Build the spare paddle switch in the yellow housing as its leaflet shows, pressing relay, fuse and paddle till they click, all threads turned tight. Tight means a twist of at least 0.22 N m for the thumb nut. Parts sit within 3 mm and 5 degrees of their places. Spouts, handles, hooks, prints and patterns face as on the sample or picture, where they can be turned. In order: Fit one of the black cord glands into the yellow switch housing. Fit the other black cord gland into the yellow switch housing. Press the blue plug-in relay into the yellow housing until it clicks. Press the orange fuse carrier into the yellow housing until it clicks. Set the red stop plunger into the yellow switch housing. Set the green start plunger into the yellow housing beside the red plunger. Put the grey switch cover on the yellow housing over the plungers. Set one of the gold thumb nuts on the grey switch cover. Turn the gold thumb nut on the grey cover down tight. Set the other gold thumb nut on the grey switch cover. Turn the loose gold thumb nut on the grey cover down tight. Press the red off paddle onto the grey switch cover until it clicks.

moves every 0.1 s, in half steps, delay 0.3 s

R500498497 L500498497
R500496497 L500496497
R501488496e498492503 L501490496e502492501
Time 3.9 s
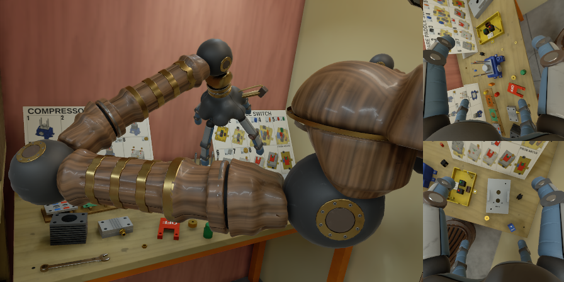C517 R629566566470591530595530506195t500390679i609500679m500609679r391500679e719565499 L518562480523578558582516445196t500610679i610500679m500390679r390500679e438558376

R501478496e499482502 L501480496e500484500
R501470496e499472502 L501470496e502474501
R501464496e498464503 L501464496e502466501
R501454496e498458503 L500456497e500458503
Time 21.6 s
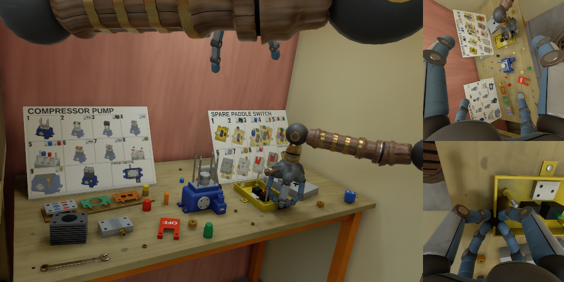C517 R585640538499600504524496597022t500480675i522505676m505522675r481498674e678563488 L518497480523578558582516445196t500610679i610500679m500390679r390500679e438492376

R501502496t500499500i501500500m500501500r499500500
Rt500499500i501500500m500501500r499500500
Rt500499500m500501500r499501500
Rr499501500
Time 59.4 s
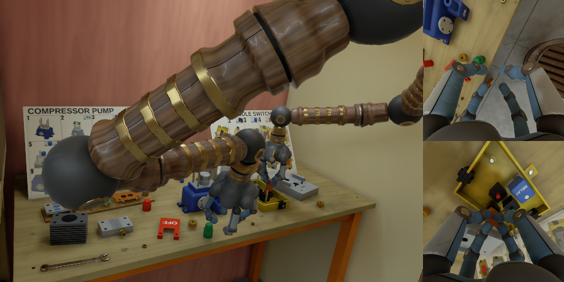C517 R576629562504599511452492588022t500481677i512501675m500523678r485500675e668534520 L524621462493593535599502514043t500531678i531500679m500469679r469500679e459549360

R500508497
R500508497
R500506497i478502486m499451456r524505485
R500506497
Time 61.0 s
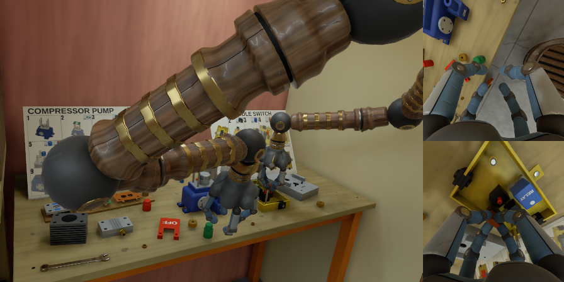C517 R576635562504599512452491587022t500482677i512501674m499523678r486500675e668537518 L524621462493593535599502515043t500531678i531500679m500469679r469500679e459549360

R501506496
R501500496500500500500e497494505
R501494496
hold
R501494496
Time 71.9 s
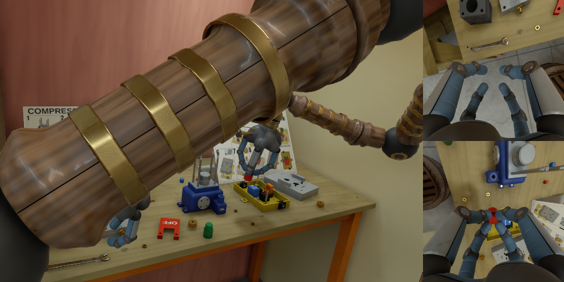C517 R551604526484597516534490593018t500481677i519500677m500518678r481500678e664558502 L450607413467591523553498585043t500531678i531500679m500469679r469500679e464534294

R553544574491502491500e510482514
R544548560493502493500
R531546543493500495500
R518538523497500498500
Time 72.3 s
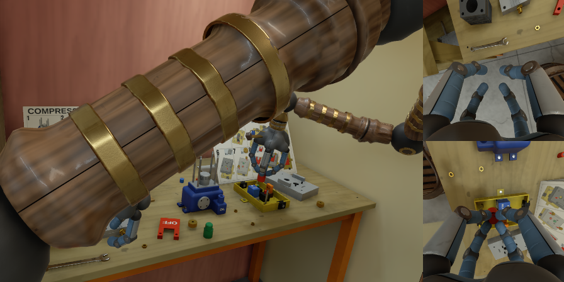C517 R563611542491599510534493594018t500481677i519500677m500518678r481500678e668554504 L450607414466591523553498585043t500531678i531500679m500469679r469500679e464534294

R509526509
R503512502
R501502498
hold
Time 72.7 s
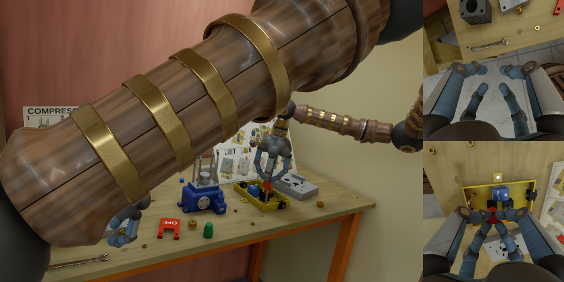C517 R570621552495600505535497594018t500481677i519500677m500518678r481500678e669553505 L450607414466591523553498585043t500531678i531500679m500469679r469500679e464534294

hold
hold
hold
hold
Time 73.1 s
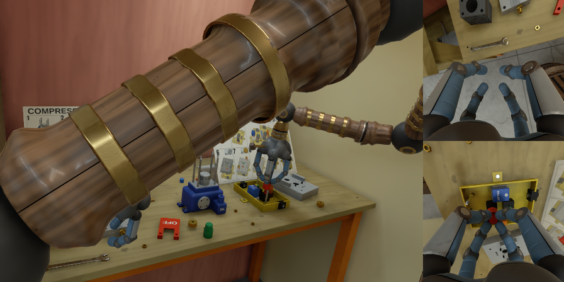C517 R571623552495600506535496594018t500481677i519500677m500518678r481500678e669554504 L450607414466591523553498585043t500531678i531500679m500469679r469500679e464534294

R500500497
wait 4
R501504498
R501508498501500498500
R501510498
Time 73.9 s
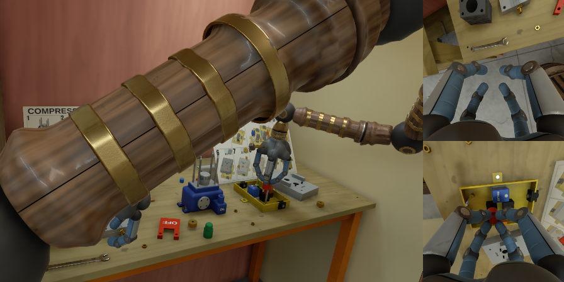C517 R570623552495600506535496594018t500481677i519500677m500518678r481500678e668554504 L450607414466591523553498585043t500531678i531500679m500469679r469500679e464534294

R501510498
R503510500
R503508500e498496503
R501508498
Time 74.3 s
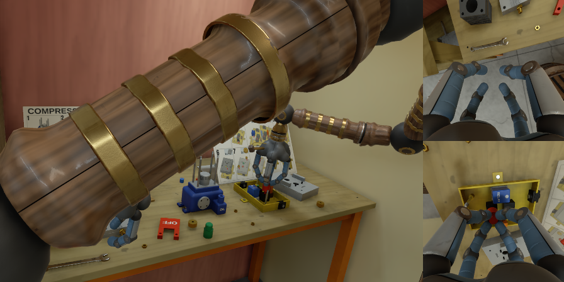C517 R570626552496600506535496594018t500481677i519500677m500518678r481500678e668555504 L450607414466591523553498585043t500531678i531500679m500469679r469500679e464534294

R501510498
R502510497
R502506497
hold
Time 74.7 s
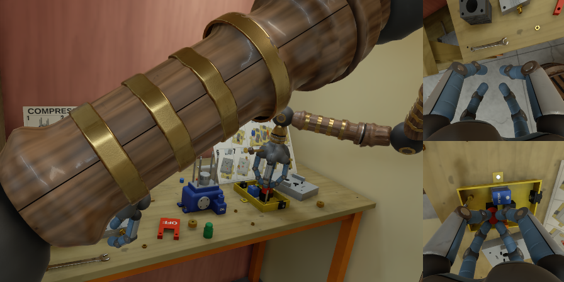C517 R570628552496600506535496594018t500481677i519500677m500518678r481500678e667555503 L450607414466591523553498585043t500531678i531500679m500469679r469500679e464534294

R501502498
hold
hold
R501500498t500506497i491500496m499490495r510500495
Rt500502499i498500499m500498499r503500499
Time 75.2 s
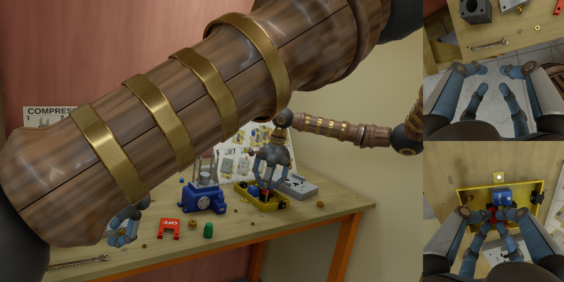C517 R570629552496600506535496594018t500481677i519500677m500518678r481500678e668555503 L450607413466591523553498585043t500531678i531500679m500469679r469500679e464534294

Rt500499500i501500500m500501500r499500500
Rt500499500i501500500m500501500r499500500
Rt500498500i502500500m500502500r498500500
hold
R503498500t500498499r498500499
Rt500500499
Rt500499500i501500500m500502500r498500500
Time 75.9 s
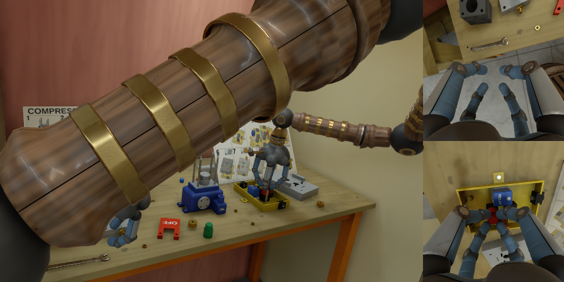C517 R570629552496600506535496594023t500478678i522500678m500521678r479500678e667555503 L450607414466591523553498585043t500531678i531500679m500469679r469500679e464534294

Rt500499501i502500500m500503500r498500501
R500496497t500497501i504500500m500504500r497500501
R499484494t500497502i503500501r497500501
R494470488t500498501
R481464475498500499500i501500501
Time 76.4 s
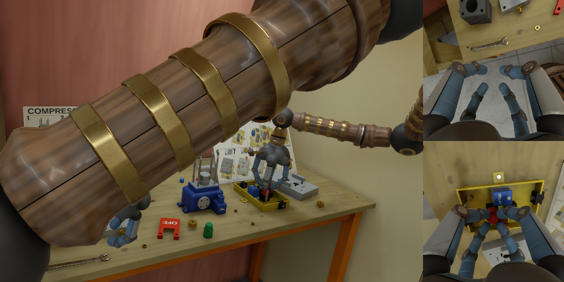C517 R570629552496600506535496594028t500476678i524500678m500524678r476500678e668555503 L450607414466591523553498585043t500531678i531500679m500469679r469500679e464534294

R465464456498498499500e477496516
R452470437498498499500e466502513
R442480425497498498500e455508508
R439488420e447514502
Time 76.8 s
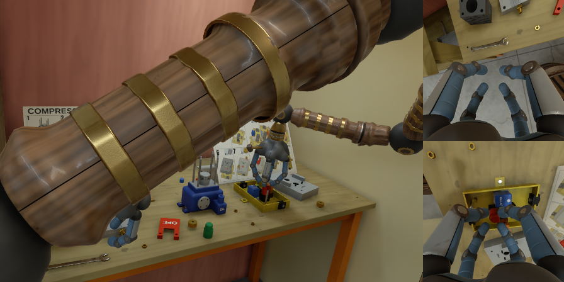C517 R567623548496600505535496594031t500474679i526500679m500526678r474500679e667555504 L450607414466591523553498585043t500531678i531500679m500469679r469500679e464534294

R440494419e447516499
R440498419498498499500e443516497
R440502419e439516496
R440502419498498499500e439516494
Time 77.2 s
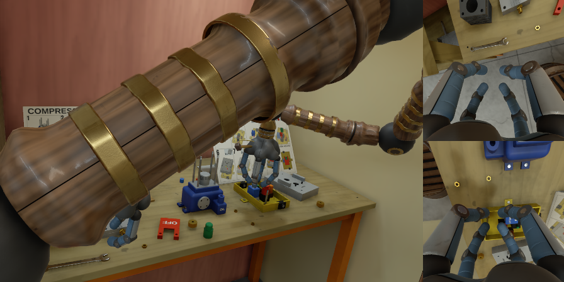C517 R552619530498600504534497594031t500474679i526500679m500526678r474500679e656557505 L450607414466591523553498585043t500531678i531500679m500469679r469500679e464534294

R441502420e437516492
R441502420497498500500e436516490
R443504418e435514488
R441504420497500500500e433510487
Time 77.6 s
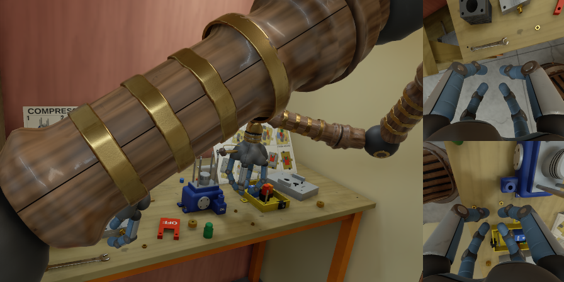C517 R539620512499600503532497595031t500474679i526500679m500526678r474500679e643561504 L450607413466591523553498585043t500531678i531500679m500469679r469500679e464534294

R441506420e430510485
R443512421497498500500e432510482
R447518426e436508480
R458522439e448506480
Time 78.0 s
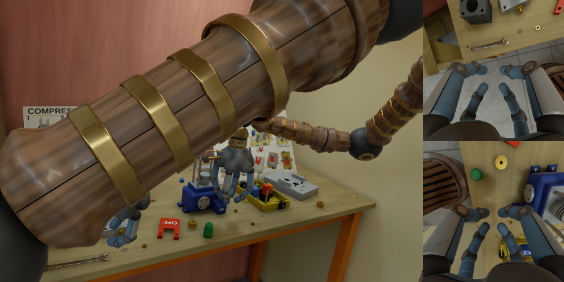C517 R525621494500600501532499595031t500474679i526500679m500526678r474500679e628564501 L450607413466591523553498585043t500531678i531500679m500469679r469500679e464534294

R471526455499498502500
R484526474
R494522488499500502500
R499512494
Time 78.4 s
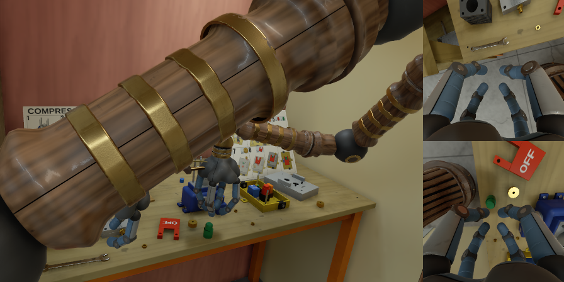C517 R515625482500600500531499595031t500474679i526500679m500526678r474500679e619565498 L450607413467591523553498585043t500531678i531500679m500469679r469500679e464534294

hold
hold
hold
hold
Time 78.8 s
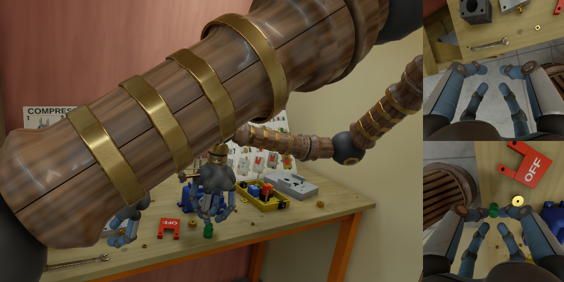C517 R513629479500600500531500595031t500474679i526500679m500526678r474500679e616567495 L450607413467591523553498585043t500531678i531500679m500469679r469500679e464534294

hold
R504498501
hold
R504500501
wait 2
R502508501
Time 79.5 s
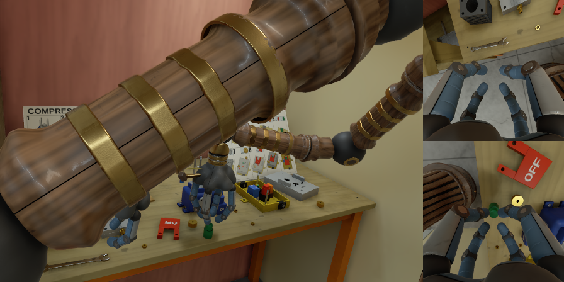C517 R513629479500600500531500595031t500474679i526500679m500526678r474500679e617567495 L450607413466591523553498585043t500531678i531500679m500469679r469500679e464534294

R502518501
R503524500
R504524501t500502500i497500500m500498500r503500500
R504522501t500505500i495500500m500496500r505500500e497500500
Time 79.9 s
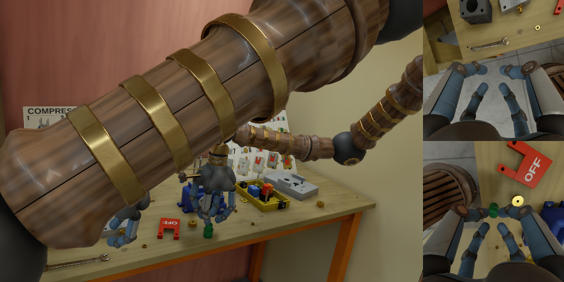C517 R513630479500600500531500595031t500474679i526500679m500526678r474500679e617567495 L450607413466591523553498585043t500531678i531500679m500469679r469500679e464534294

R503516500i495500500
R503508500t500505500i494500500m500496500r505500500
Rt500504500m500496500r504500500
Rt500501500i499500499m500498500r501500500
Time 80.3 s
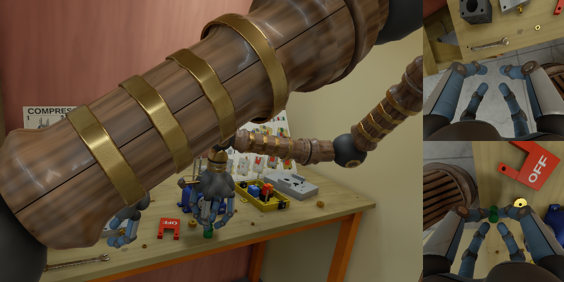C517 R513635479500600500531500595028t500476679i524500679m500524679r476500679e617568494 L450607413467591523553498585043t500531678i531500679m500469679r469500679e464534294

Rt500504498i493500496m500494497r507500496
Rt500508495i486500492m500488493r513500492
Rt500511493i482500489m500484490r518500489
Ri482500490m500485491r516500491
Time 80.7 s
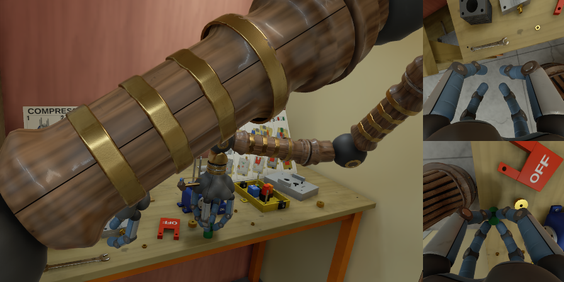C517 R513636479500600500531500595021t500480679i520500679m500521679r480500679e617568494 L450607413466591523553498585043t500531678i531500679m500469679r469500679e464534294

hold
Ri483499491
hold
R503496502
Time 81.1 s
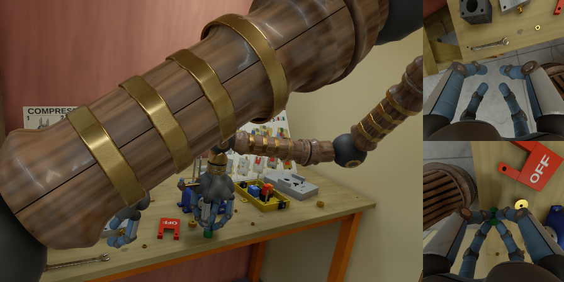C517 R513637479500600500531500595018t500482678i519500678m500519677r481500678e617568494 L450607413466591523553498585043t500531678i531500679m500469679r469500679e464534294

R505484503
R507466507
R517450524502500501500
R529440542503500502500e525484527
R540442558502502504500e539482532
R548448568502502504500e547482531
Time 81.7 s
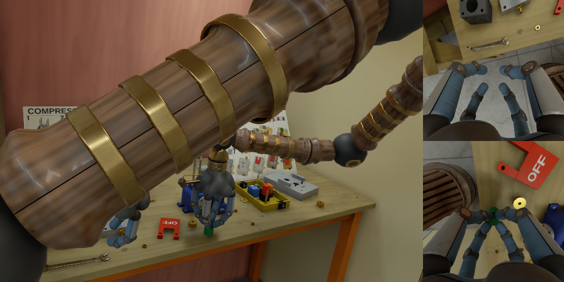C517 R514633480500600500531500595018t500482678i519500678m500519677r481499678e617567494 L450607413467591523553498585043t500531678i531500679m500469679r469500679e464534294

R551454577505500503500e552482527
R553460578505500503500e554482523
R553468578505502503500e557482520
R554474580507502505500e558482519
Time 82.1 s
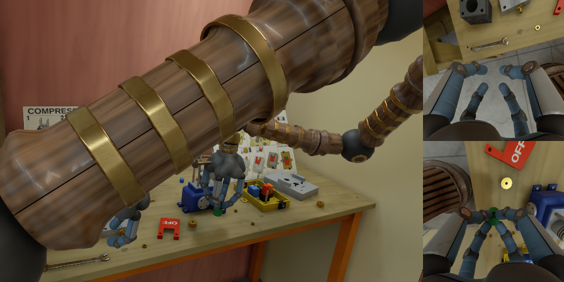C517 R522620494496600503531499595018t500482678i519500678m500519677r481499678e630563501 L450607413467591523553498585043t500531678i531500679m500469679r469500679e464534294

R556478581507500505500e557482516
R556480583505500503500e555482516
R553484584505502503500e548480514
R552488586504502501500e542478513
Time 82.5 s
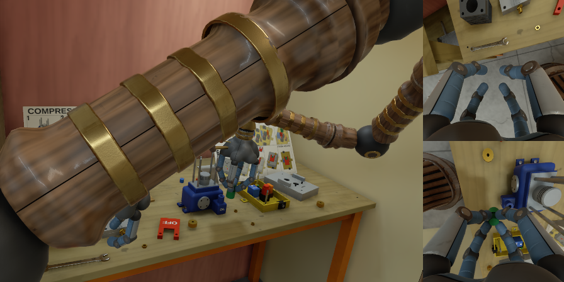C517 R532614509493600506532496595018t500482678i519500678m500519677r481499678e640561504 L450607413467591523553498585043t500531678i531500679m500469679r469500679e464534294

R552494586504502498500e537476514
R551498584e531476515
R550502586498502496500e525476517
R550510586495502494500e513476519
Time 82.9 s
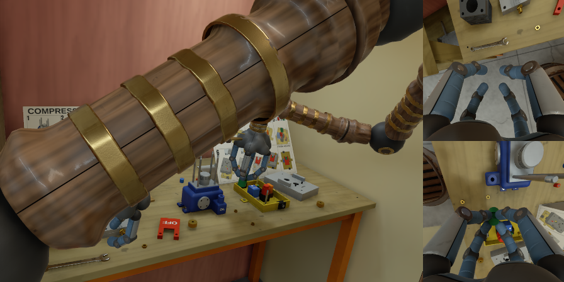C517 R544610528491599510533493594018t500482678i519500678m500519677r481499678e652557507 L450607413466591523553498585043t500531678i531500679m500469679r469500679e464534294

R549520583493502493500e504474522
R547528579489502492500e496476524
R537534565489502492500e486482520
R527536546492502494500e481488513
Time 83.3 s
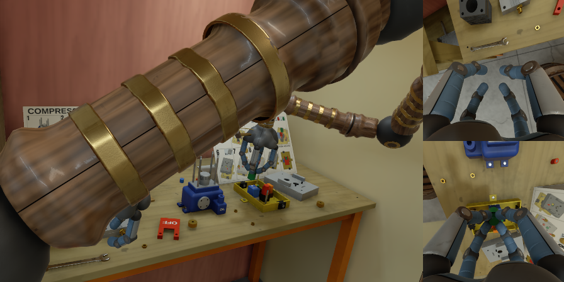C517 R556612549495600508534495594018t500482678i519500678m500519677r481499678e659550511 L450607414466591523553498585043t500531678i531500679m500469679r469500679e464534294

R517532524496500495500
R509526509
R503514500
hold
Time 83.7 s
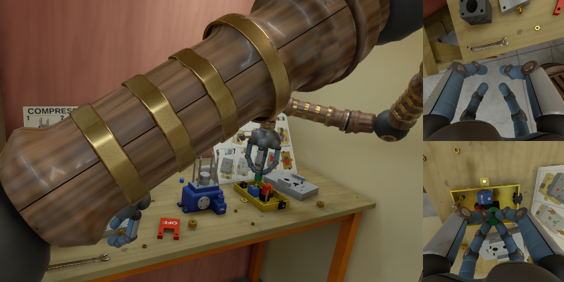C517 R563620562500600499535501594018t500482678i519500678m500519677r481499678e656547514 L450607414466591523553498585043t500531678i531500679m500469679r469500679e464534294

hold
hold
hold
hold
